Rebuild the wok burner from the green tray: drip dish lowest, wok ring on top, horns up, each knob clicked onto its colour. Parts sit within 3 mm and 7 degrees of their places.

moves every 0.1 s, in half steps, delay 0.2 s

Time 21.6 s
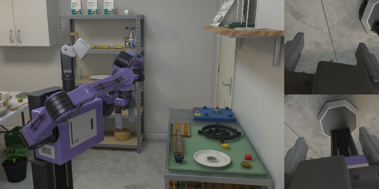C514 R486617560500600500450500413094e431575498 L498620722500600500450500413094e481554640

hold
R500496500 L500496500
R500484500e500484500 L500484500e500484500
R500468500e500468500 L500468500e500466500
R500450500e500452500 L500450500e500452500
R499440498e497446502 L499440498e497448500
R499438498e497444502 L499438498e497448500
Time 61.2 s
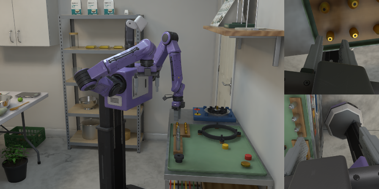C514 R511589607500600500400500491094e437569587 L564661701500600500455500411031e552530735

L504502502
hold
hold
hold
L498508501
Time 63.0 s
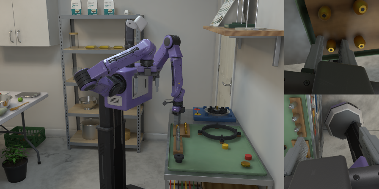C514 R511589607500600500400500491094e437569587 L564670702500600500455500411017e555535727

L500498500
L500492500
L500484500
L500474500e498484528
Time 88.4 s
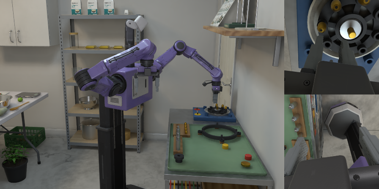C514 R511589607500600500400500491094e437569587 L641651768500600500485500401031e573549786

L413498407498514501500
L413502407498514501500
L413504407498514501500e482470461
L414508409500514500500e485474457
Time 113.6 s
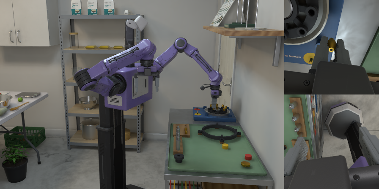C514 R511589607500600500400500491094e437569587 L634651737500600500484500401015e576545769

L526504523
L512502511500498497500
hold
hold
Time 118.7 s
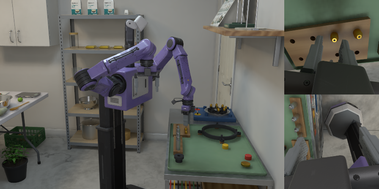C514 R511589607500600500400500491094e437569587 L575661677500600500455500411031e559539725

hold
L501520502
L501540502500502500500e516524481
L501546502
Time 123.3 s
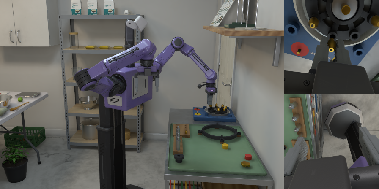C514 R511589607500600500400500491094e437569587 L631653762500600500505500400015e570543781

L499510498
L499522496
L499526496
L500522497
L498518501
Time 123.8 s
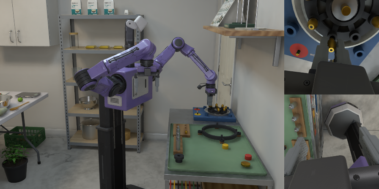C514 R511589607500600500400500491094e437569587 L631655762500600500505500400015e571544781

L500516503
L498514504
L500510503
hold
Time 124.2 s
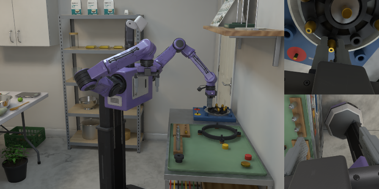C514 R511589607500600500400500491094e437569587 L631658762500600500505500400015e572545780

L500502500
hold
hold
L500502500500500500512
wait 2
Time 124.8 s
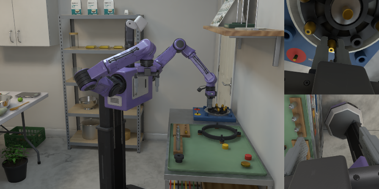C514 R511589607500600500400500491094e437569587 L631659762500600500505500400015e573546780

hold
L500496500
L498488501
L500478500
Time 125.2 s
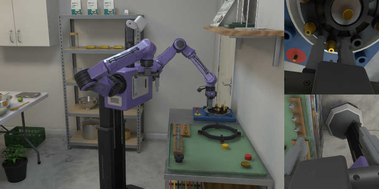C514 R511589607500600500400500491094e437569587 L631659762500600500505500400027e573546780

L500470500
L493466490
L484464474500502500500
L470468447500506500504e481474487
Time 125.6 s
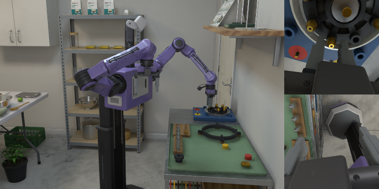C514 R511589607500600500400500491094e437569587 L630656762500600500505500400027e571544781

L456474423500510500500
L443482405501512502500
L438488394500514503500
L436492391498516501500
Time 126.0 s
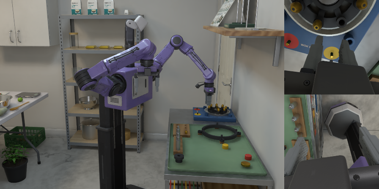C514 R511589607500600500400500491094e437569587 L625650752501600500501500400031e568540778

L436494391498518501500
L436498391500518500500e490484448
L436500391498518501500e494490446
L436504391498518501500e494494443
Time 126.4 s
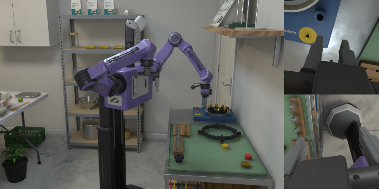C514 R511589607500600500400500491094e437569587 L613649733500600500491500400031e565535768

L436506391498518501500e495496437
L436510391498520501500
L436514391498520501500
L439516392498518501500
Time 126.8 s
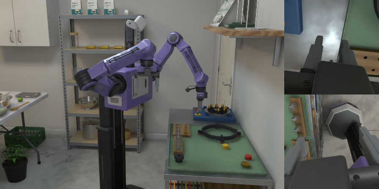C514 R511589607500600500400500491094e437569587 L602649713500600501479501402031e563533757

L439520392498518501500
L439522392498518501500
L437526393497518500500
L438528394497516500500e493528424
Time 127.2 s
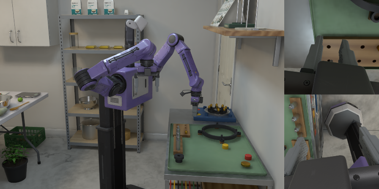C514 R511589607500600500400500491094e437569587 L590652694500600501468500405031e562534743

L440530398498514501500
L447528407498512501500
L458526422498508501500
L469520441497506500500
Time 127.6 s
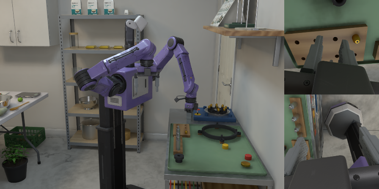C514 R511589607500600500400500491094e437569587 L579658675500600501459500409031e560539729

L477514460
L487508478500502500500
L493504490500502500500
hold
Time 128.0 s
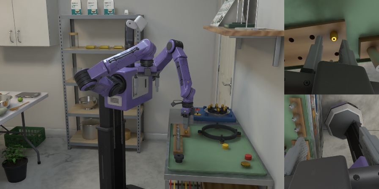C514 R511589607500600500400500491094e437569587 L573661665500600500456500410031e558543719

hold
hold
L504520502
L504540502
L504548502
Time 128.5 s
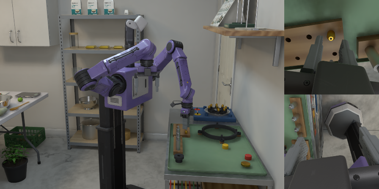C514 R511589607500600500400500491094e437569587 L573662664500600500455500411031e558544718

L503538500
L500522500
L500510500
hold
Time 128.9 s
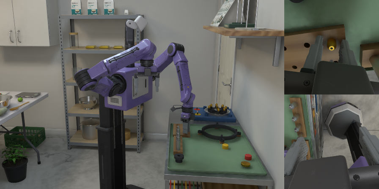C514 R511589607500600500400500491094e437569587 L573669665500600500455500411031e559548715

hold
hold
L500500500500500500469
hold
hold
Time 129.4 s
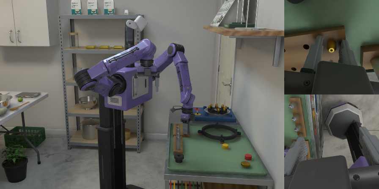C514 R511589607500600500400500491094e437569587 L573670665500600500455500411031e559549714

hold
L498496501
L498488501
L500478500
L500468500
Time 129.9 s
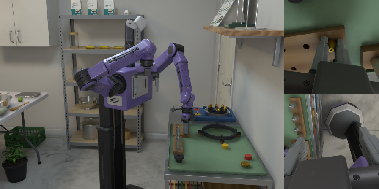C514 R511589607500600500400500491094e437569587 L573670665500600500455500411015e559548714

L507462510
L517460525500498500500
L534460549500496500500
L552460574500492500500e519466569
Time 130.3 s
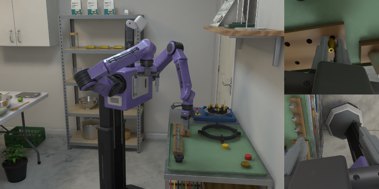C514 R511589607500600500400500491094e437569587 L574664665500600500455500411015e559545717

L562462591500490500500e524468583
L568464601500488500500
L570468603500488500500
L571472604502488499500
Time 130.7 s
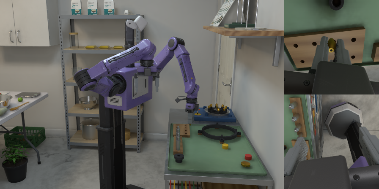C514 R511589607500600500400500491094e437569587 L583657678500600499460499409015e561539728

L572476606502486499500
L573480605503486500500
L573482605501486502500
L575486606502486499500e514502576
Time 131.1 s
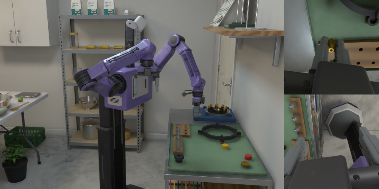C514 R511589607500600500400500491094e437569587 L596652697500600499467499406015e564535744

L573490608502486499500
L573494608502486499500
L575498606502486499500
L575502606502486499500
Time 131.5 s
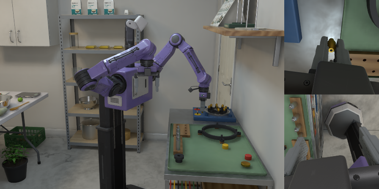C514 R511589607500600500400500491094e437569587 L609649716500600499475499403015e567535758

L573506605502488499500
L572510603500490500500e519530555
L565512593500490500500e520532549
L555512581502492499500e519528541
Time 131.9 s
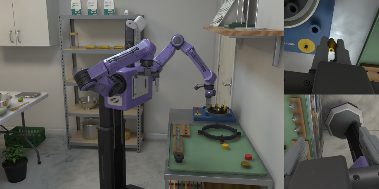C514 R511589607500600500400500491094e437569587 L622650735500600499483499401015e569539768

L542510561
L529506541502496499500
L516504523
hold
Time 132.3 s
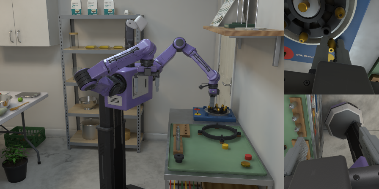C514 R511589607500600500400500491094e437569587 L632652749500600499487499401015e573544776

hold
hold
L500510500
L502522499
L502526499
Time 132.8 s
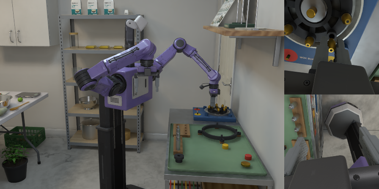C514 R511589607500600500400500491094e437569587 L633652751500600500488500401015e574545777

L502522499
L500518500
L497516500
L498514501
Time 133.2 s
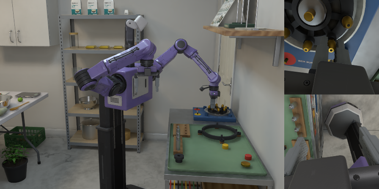C514 R511589607500600500400500491094e437569587 L634656751500600500489500401015e575547777

L500510500
L500506500
hold
hold
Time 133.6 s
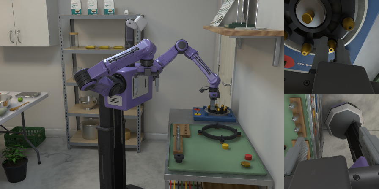C514 R511589607500600500400500491094e437569587 L634659751500600500488500401015e576548776

hold
L500502500500500500512
hold
hold
hold
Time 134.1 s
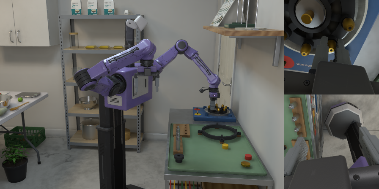C514 R511589607500600500400500491094e437569587 L633659751500600500488500401024e577548776

L500498500
L500490500
L500482500
L500474500
L498468497500502500500
